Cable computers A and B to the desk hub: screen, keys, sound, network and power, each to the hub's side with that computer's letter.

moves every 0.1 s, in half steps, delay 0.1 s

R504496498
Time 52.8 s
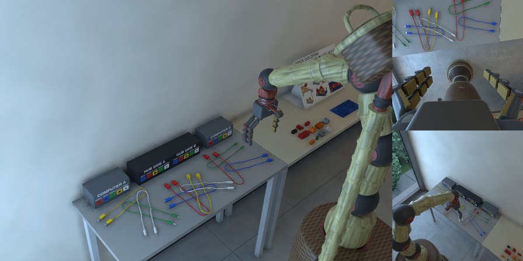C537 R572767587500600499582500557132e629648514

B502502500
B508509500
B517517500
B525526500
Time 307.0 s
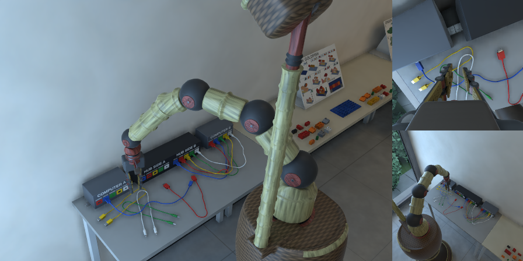C537 R442836583499600500594501534027e506689549

R612496541502532499500
R612496541501532497500
R612496541499532498500
R612498541499532498500
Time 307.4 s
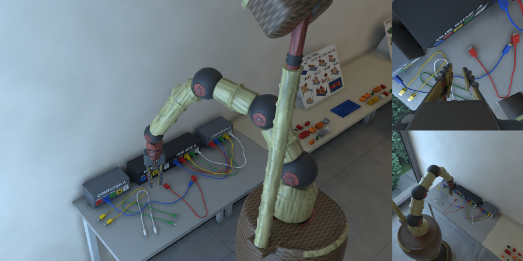C537 R464836592499600500599501512027e516682555

R610500541500532500500
R606504539501532497500
R601510536501530497500
R590518531499528498500
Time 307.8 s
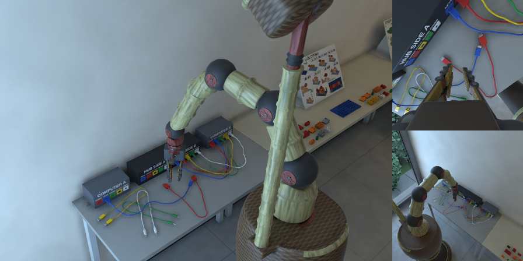C537 R485837600499600500599501489027e527677562

R572520525500522500500
R547516519502514499500
R525508507502506499500
hold
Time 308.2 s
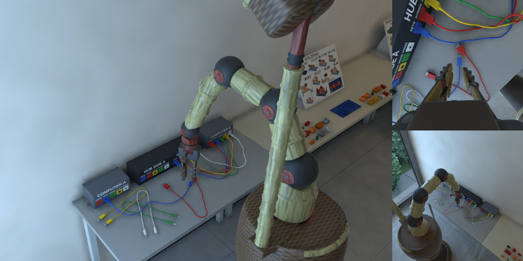C537 R500841606499600499596500474027e533678568

hold
hold
hold
hold
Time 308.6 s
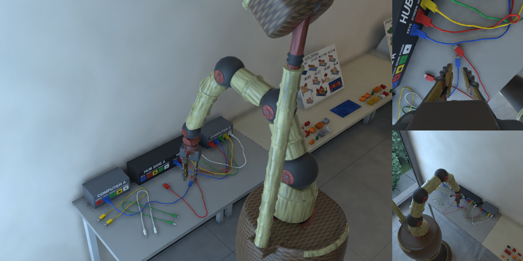C537 R501841606500600500596500473027e533679568

R500496500
R500496500
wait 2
R504512500500502500500
R504528500500504500500
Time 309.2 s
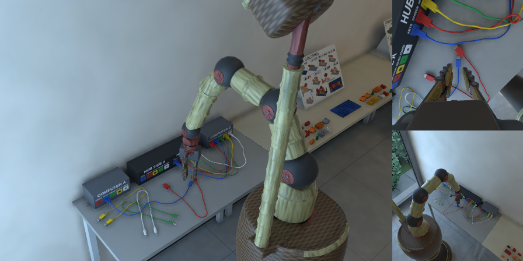C537 R500841606500600500596500473027e533679568

R504544498
R500544500
R502536499
R502522499
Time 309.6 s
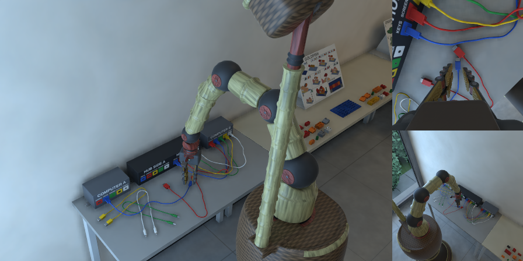C537 R500849606500600500596500471027e531685570

R502508499
hold
hold
R504496498500500500481
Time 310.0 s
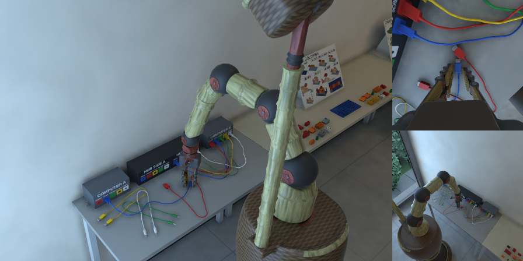C537 R500852606500600500596500471027e530688571

hold
hold
hold
hold
hold
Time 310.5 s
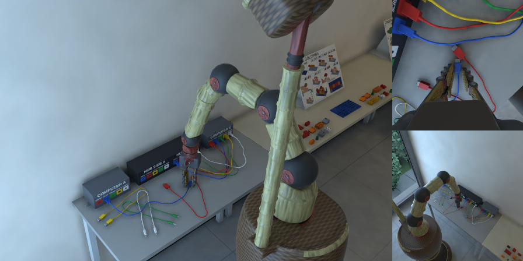C537 R500852606500600500596500471020e530688571

hold
hold
hold
hold
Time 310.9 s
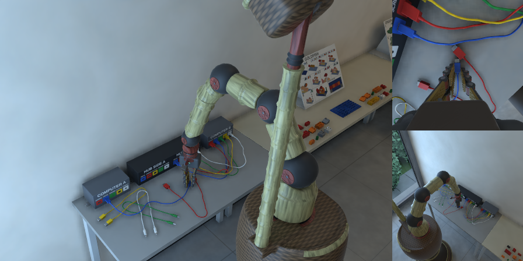C537 R500852606500600500596500471015e530688571

R499486487
R495474478
R496460482
R501456493
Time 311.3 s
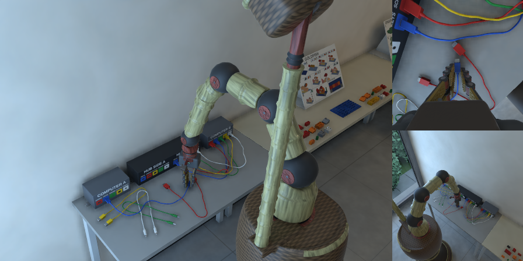C537 R500849603500600500596500471015e530686569

R503468501
R503486503
hold
hold
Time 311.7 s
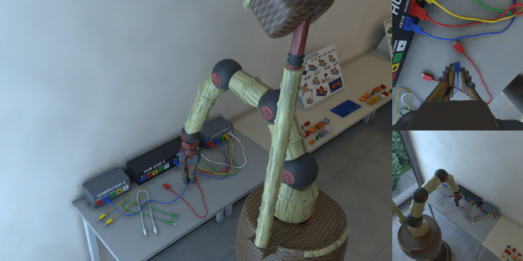C537 R500845603500600500596500471015e531681568

hold
R496478491500494500500
R490462482500488500500
R478452479500476500500
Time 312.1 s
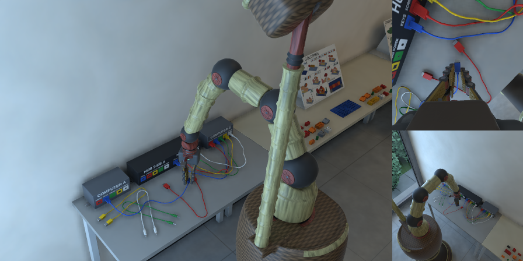C537 R499844602500600500596500473015e531680567

R470456476500468500500
R457466482500462500500
R448478486498460501500
R440492492498460501500
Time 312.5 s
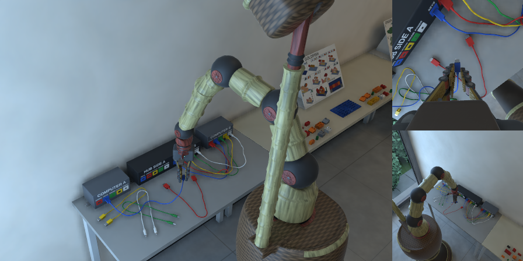C537 R492835598500600500600500496015e530675561

R434496498500460500500
R430500500500460500500
R432502499501460502500
R432502499501462502500
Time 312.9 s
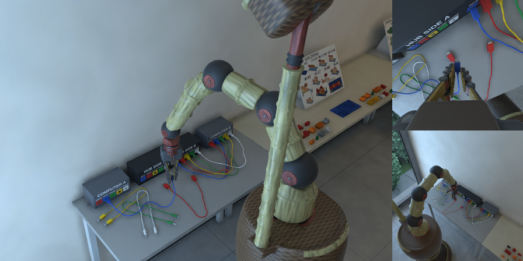C537 R478836597501600500597499524015e524678559

R432502499501462502500
R430502500501460502500
R430506500500460500500
R434516505500464500500
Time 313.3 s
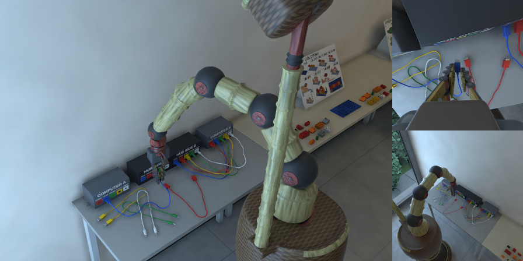C537 R463837598500600500587500549015e517684558

R440528509499470503500
R460536509499482503500
R478534510501492502500
R493520505
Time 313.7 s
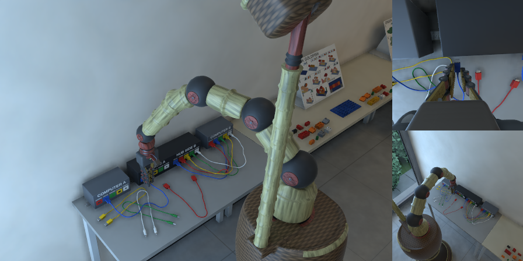C537 R452844599501600499577500564015e510693559

hold
hold
hold
hold
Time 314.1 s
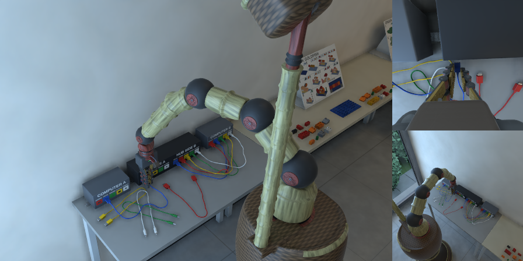C537 R452845600500600500577500564015e509696559

R499496503
R496496506
R495494509
R494496511
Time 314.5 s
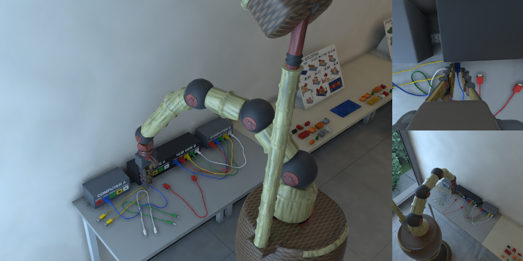C537 R451845600500600500577500564015e509697560

R492496512
R490496513
R486494519501500502500
R481492526
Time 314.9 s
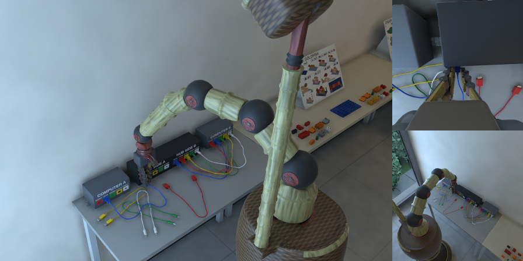C537 R449845602501600499577500564015e508698561

R482492523
R488492516
R493494510
R500496500
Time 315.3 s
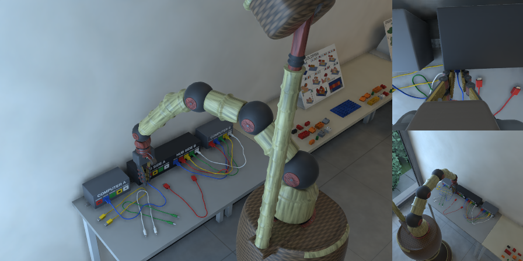C537 R449845603502600498576500565015e507701562

R503496497
R507496495
hold
hold
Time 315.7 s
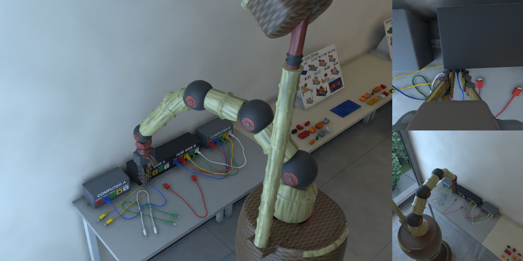C537 R449846603500600500577500564015e508699561

hold
hold
R505494496500500500510
R505494496500500500507
hold
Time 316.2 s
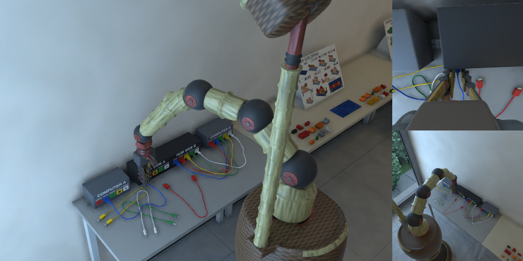C537 R449846603500600500577500564015e508698561

hold
hold
hold
R502490499500498500500
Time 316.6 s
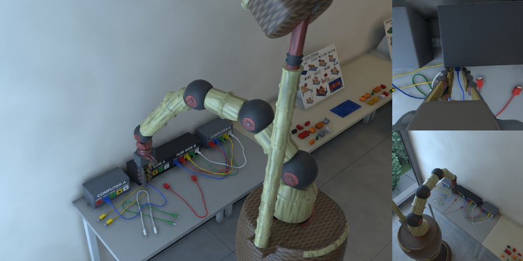C537 R449845602500600500577500564022e508698560

R503474497500492500500
R502464490500484500500
R503464481500474500500
R504474474500466500500
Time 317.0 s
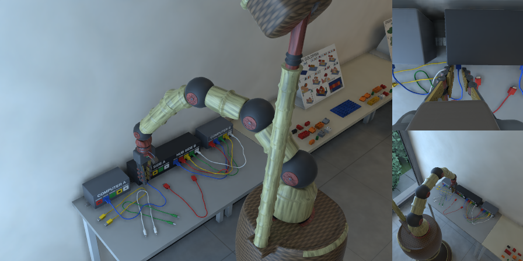C537 R449841601500600500572500570022e509695560

R502478471500462500500
R504482470500460500500
R502484471500460500500
R504486470500460500505
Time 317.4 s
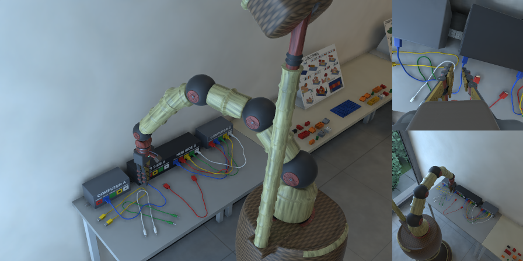C537 R449837596500600500551500586022e509690556

R504490465499462498500
R504492465499462498500
R504494465500462500500
R504494465500460500500
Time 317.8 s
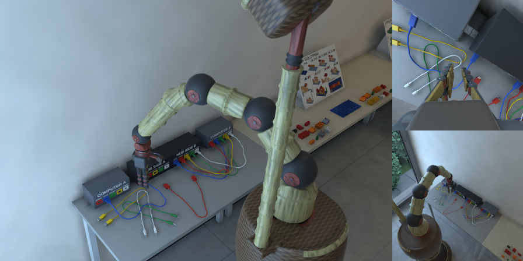C537 R450836589501600500526500597022e509687553

R504494465500460500500
R504496463500460500500
R504498465500462500500
R504496465498462501500
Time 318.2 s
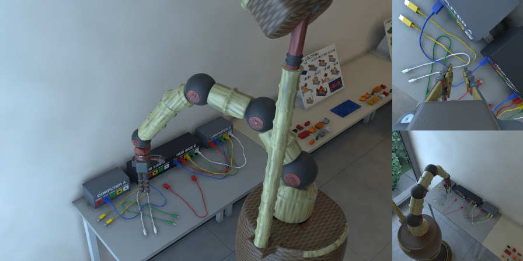C537 R450836582500600500498500600027e509685549

R506498464498462501500
R504496463500460500500
R504496463500460500500
R504496463500462500500
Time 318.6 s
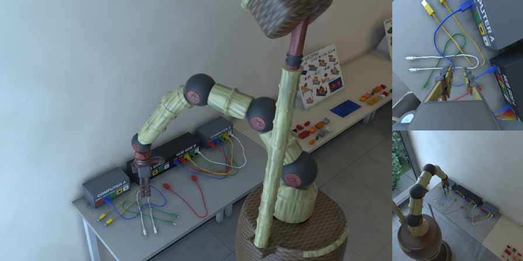C537 R450836575500600500471500596027e509684545

R506498464500462500500
R504496465500462500500
R504496465500460500500
R504496465500460500500
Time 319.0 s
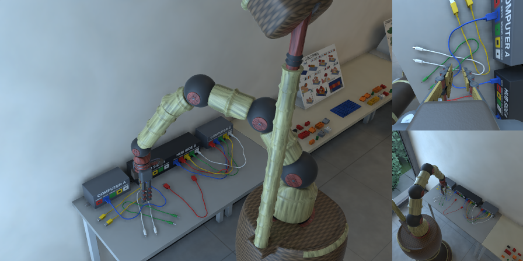C537 R451836568500600500447500585027e508682542

R504496465500460500500
R504496465500462500500
R504496463500462500500
R504496463500462500500
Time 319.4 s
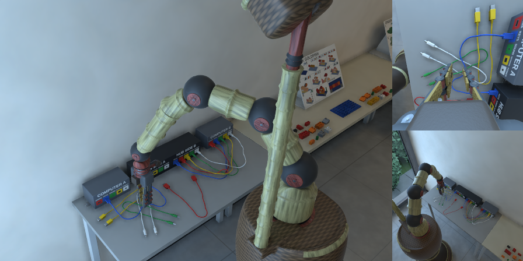C537 R451836561500600500425500567027e508680538

R504496465500460500500
R504498465500460500500
R504500465500462500500
R504500465500462500500
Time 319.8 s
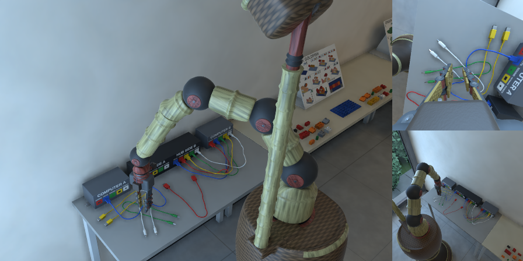C537 R451836554500600500410500544027e507679534

R504500465500460500500
R505502467498460501500
R505504467498462501500
R505506467500462500500
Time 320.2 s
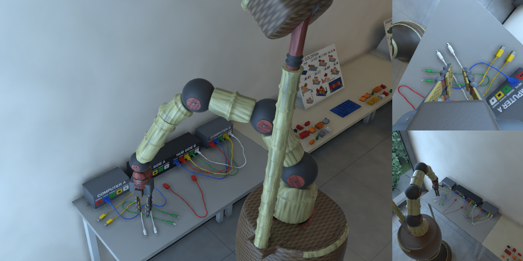C537 R452837548500600500402500518027e507679530

R503506466500462500500
R503508468500462500500
R504508470500464500500
R506508473500468500500
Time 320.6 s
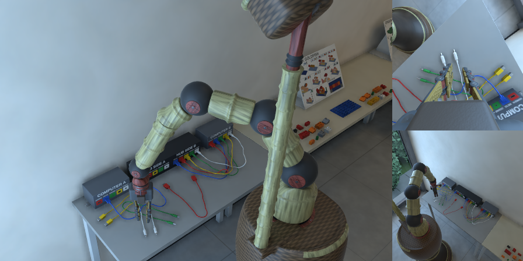C537 R452839541500600500400500491027e506680526

R504506479500474500500
R503502486500482500500
hold
R504496498
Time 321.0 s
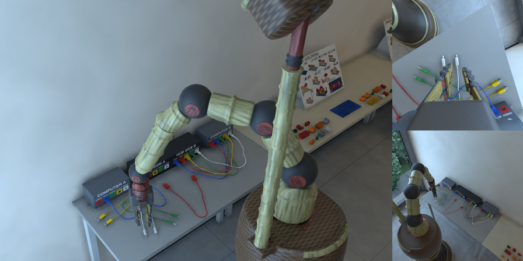C537 R452841537500600500403500475027e505681524

hold
hold
R502512499500498500495
R504528498
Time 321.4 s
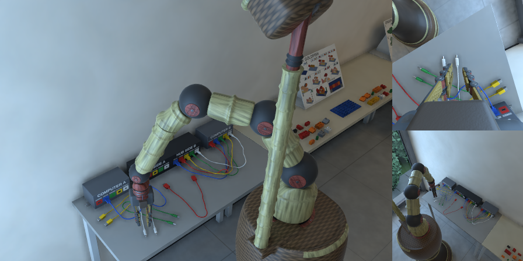C537 R453841537500600500403500475027e505681524

R506544499500498500500
R504544500
R503536501
R502524499
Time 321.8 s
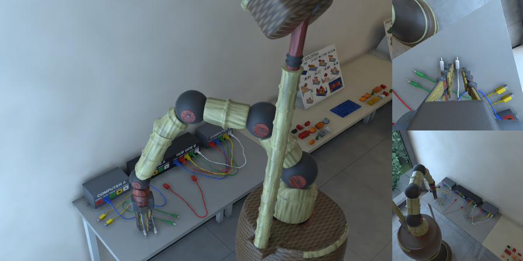C537 R453850537501600500403501474022e502687525

hold
R504500498
hold
R504498498500498500484
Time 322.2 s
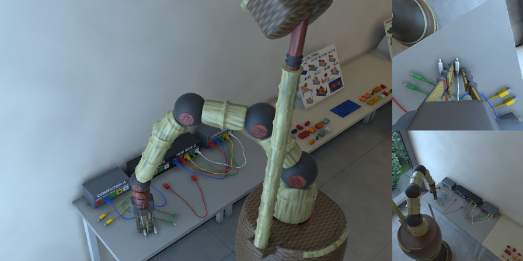C537 R453852537500600500403501474022e501689525

R502496499
hold
hold
hold
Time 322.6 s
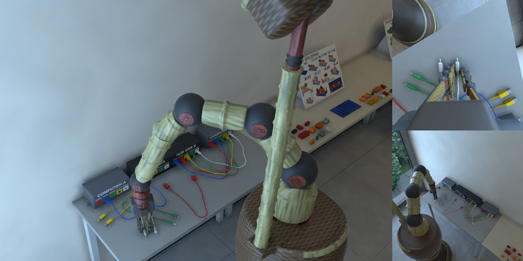C537 R453852537501600500404501473012e500690525

hold
hold
hold
hold
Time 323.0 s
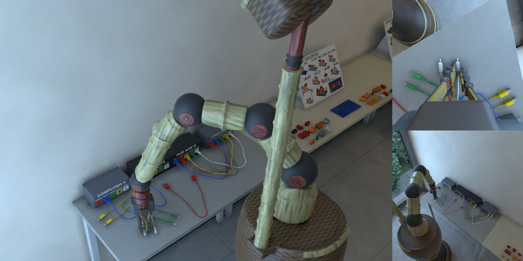C537 R453852537501600500404501473010e500690525

hold
R503474503
R503450503
R509418500
R519404494500504500500
R520390491500512500500
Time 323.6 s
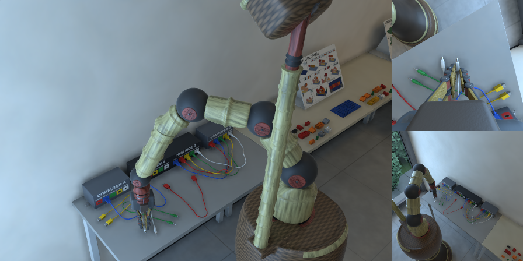C537 R453844538500600500404500473010e504683524

R520388491499520498500
R515388494499530498500
R512390497499536498500
R510392498499538498500
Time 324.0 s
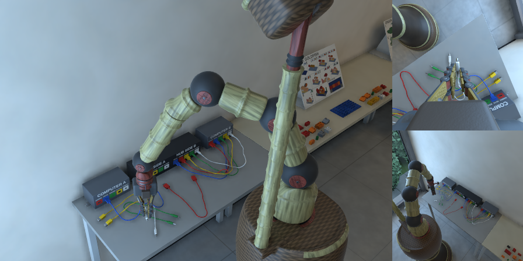C537 R457823536500600500401500485010e515666521

R510392498499540498500
R510394498500540500500
R512394497500540500500
R512392497499540498500
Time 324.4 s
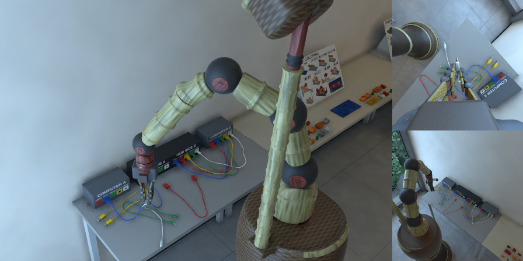C537 R458802536500600500401500512010e526653519

R512392497499540498500
R510394498499540498500
R510394498500538500500
R510392498500538500500
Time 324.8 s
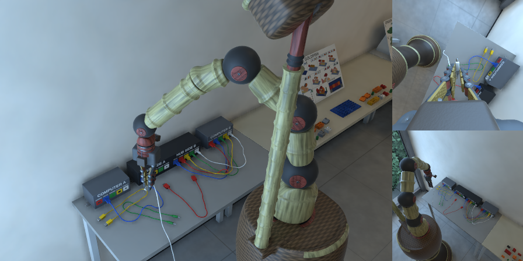C537 R460782535500600500408500539010e538643516

R512392497499540498500
R512392497497540499500
R510394498498540501500
R510394498500540500500
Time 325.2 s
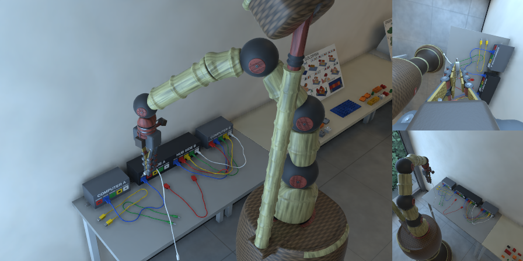C537 R462761535500600500421500562010e549635513

R510394498499540498500
R511394495499538498500
R510394498500538500500
R512398497500538500500
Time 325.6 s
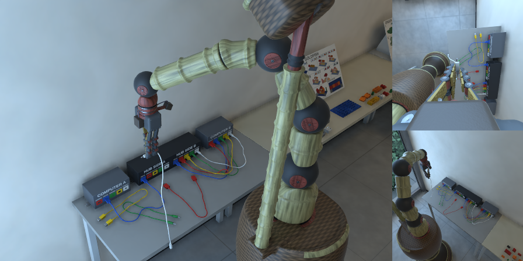C537 R463740534500600500441500581010e558630511

R510406498500534500500
R508422499500528500500
R508442499499522498500
R505466498
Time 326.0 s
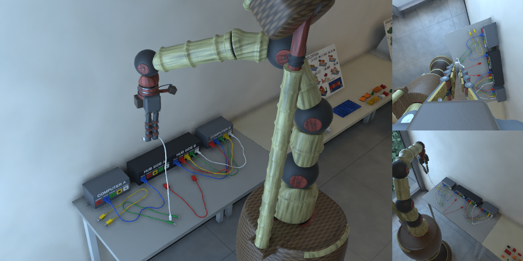C537 R465722534499600500461500592010e565627509

R504486498
R504496498500500500500
hold
R504496500
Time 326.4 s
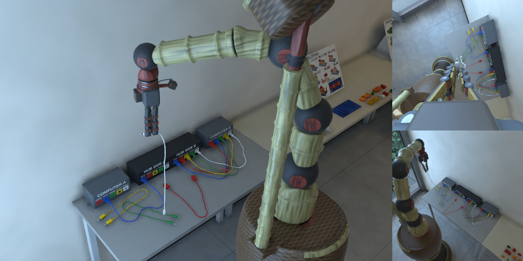C537 R465718534500600500466500594010e565627509

hold
hold
hold
hold
